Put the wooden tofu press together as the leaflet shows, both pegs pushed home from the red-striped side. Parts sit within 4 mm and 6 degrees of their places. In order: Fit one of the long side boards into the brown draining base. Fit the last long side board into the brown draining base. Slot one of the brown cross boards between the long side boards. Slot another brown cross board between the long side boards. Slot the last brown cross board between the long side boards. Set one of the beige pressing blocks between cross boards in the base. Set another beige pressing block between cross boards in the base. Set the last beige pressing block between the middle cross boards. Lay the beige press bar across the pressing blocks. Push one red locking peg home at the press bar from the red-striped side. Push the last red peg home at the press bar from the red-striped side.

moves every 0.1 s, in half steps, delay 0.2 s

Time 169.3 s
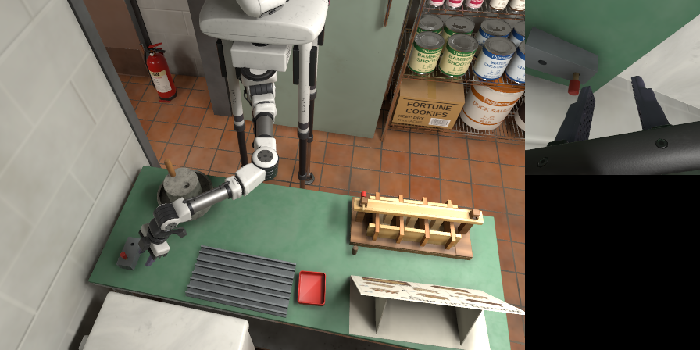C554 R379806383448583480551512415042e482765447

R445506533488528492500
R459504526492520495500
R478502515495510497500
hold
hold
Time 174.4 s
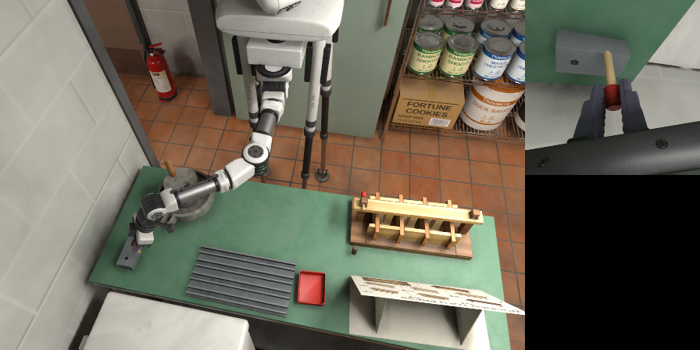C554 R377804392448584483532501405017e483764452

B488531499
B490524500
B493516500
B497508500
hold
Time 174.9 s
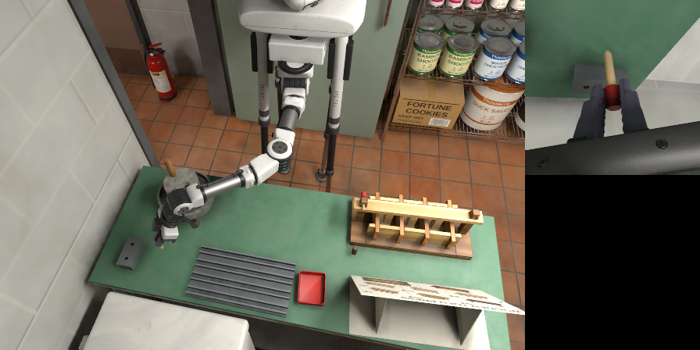C554 R393804395448584483532501405017e497764455

hold
hold
hold
hold
hold
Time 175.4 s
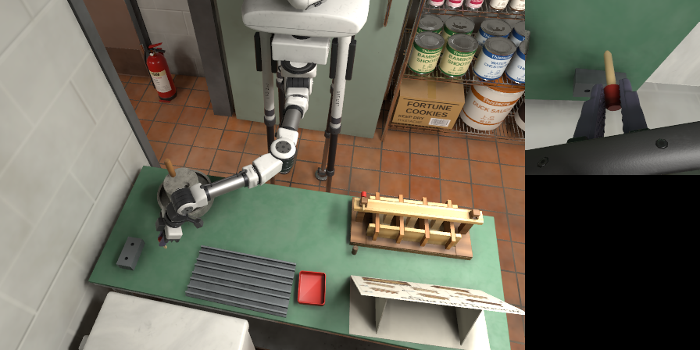C554 R395804395448584483532501405017e499764455

R522498485503490502500
R546496470508482505500
R569494457514474507500
R578494451516468508500e550502492
R585494448516464508500e555498496
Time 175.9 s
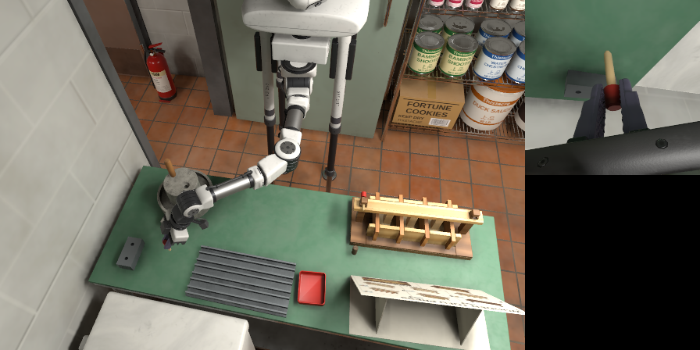C554 R401804391448583482540505408017e503765454

R586492449516466508500e554498497
R587492452515466510500e553502499
R587494454515466510500e553502499
R591494457515466510500e554502502
R591492459515466510500e553500504
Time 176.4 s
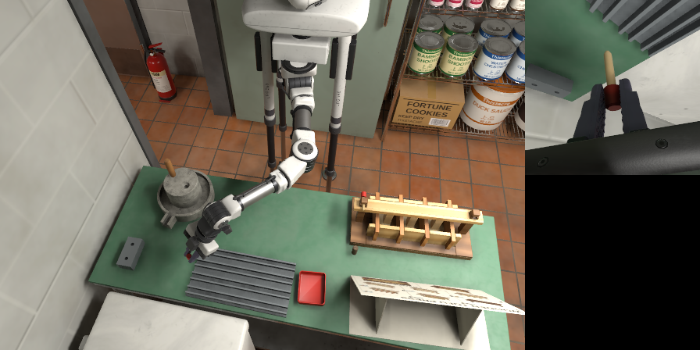C554 R424802378447582478565522427017e517765454

R592492462517466511500
R592492465517466511500
R593492468515466510500
R594492470515464510500e554498512
R594492473514466512500e553498513
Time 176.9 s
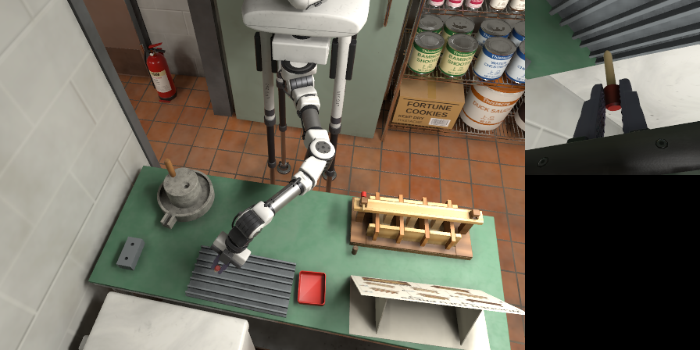C554 R449800368447580474581539455017e531766455

R596492474516466513500e551498514
R596492477516466513500
R599492481514466512500
R598490485513466513500
R597490487515466514500e549502520
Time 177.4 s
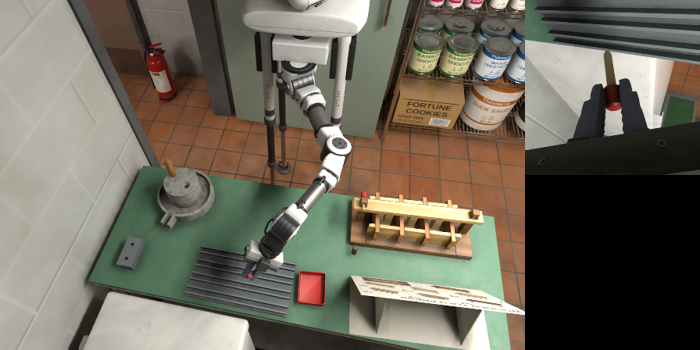C554 R474797361447579468585552488017e544766458

R599492488515466514500e548498522
R599490491513466516500e550496523
R599490495513468516500
R599490498513468516500
R598492500512466515500
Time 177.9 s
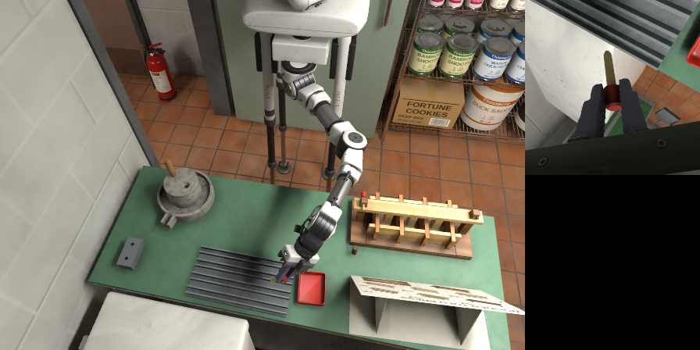C554 R501795358448576461575563521017e558766464

R599490503512466515500
R599488505513466516500e542498530
R599488510513468516500e541496532
R598490512512468518500e542496535
R598490514512468518500
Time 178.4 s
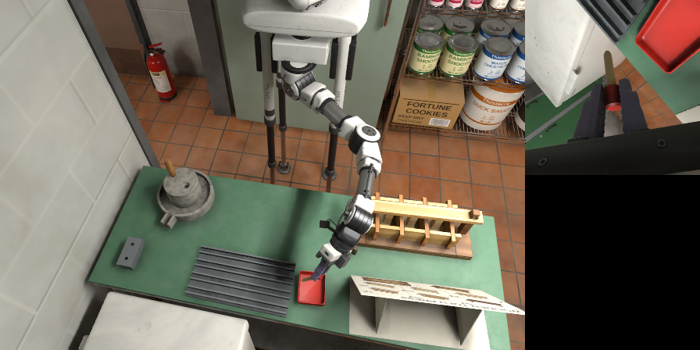C554 R530792360450573454552568551017e572767473

R599490517511466517500
R597488520511466517500
R597488523511468519500e537500541
R596488525511468519500e534500539
R596488529510468518500e536498543
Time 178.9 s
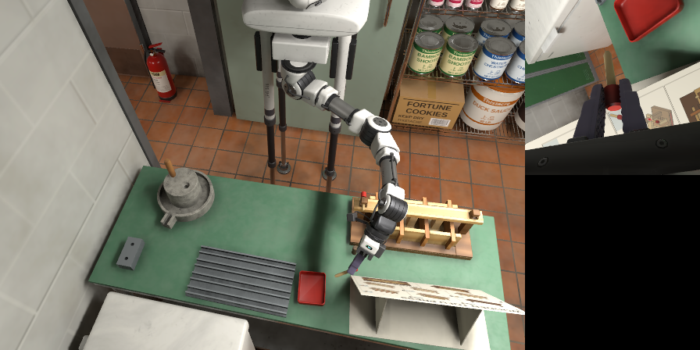C554 R553789364452570447525568569017e581768481

R593488533508468520500
R594488535508468520500
R593488537510468521500
R592488539510468521500
R590488542507468522500e529498550
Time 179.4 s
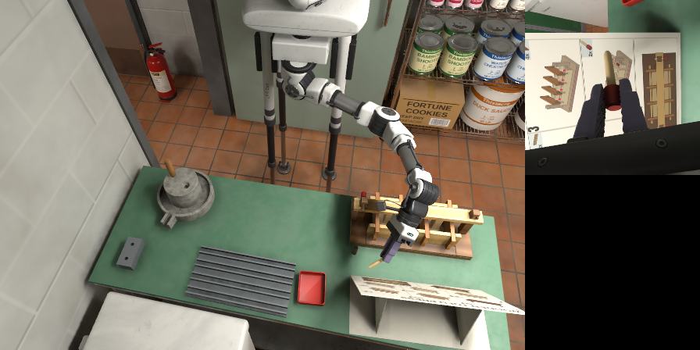C554 R581785374457567439487562577017e591768495

R590488545507468522500
R588486548507468522500
R587486550507468522500
R585486553506468520500
R585486556505470522500e520496556
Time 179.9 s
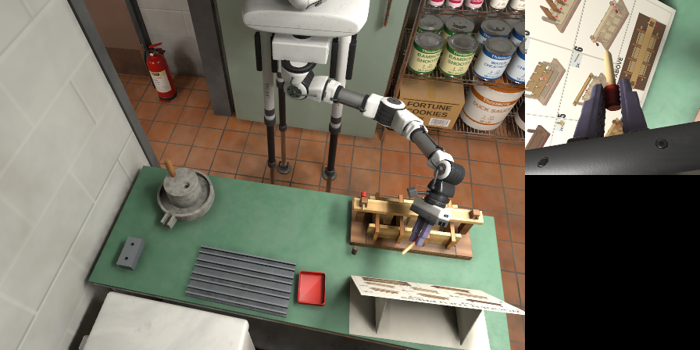C554 R605782386463563432453551573017e598769507

R583486559506470523500e518494553
R582486561505468525500e518498550
R578486563503468524500
R576486567503470524500
R576486569503470524500
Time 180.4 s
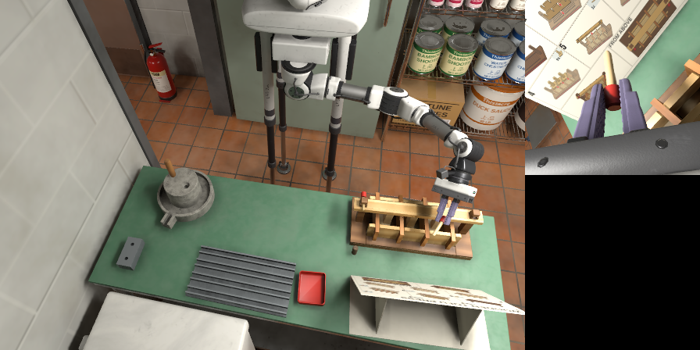C554 R627778402470559425425534557017e603769522

R575488571503468524500e509498559
R573490574502468523500e509500559
R572492576502470523500e504502560
R570500575502470523500e503506554
R565526572501470520500e503518554
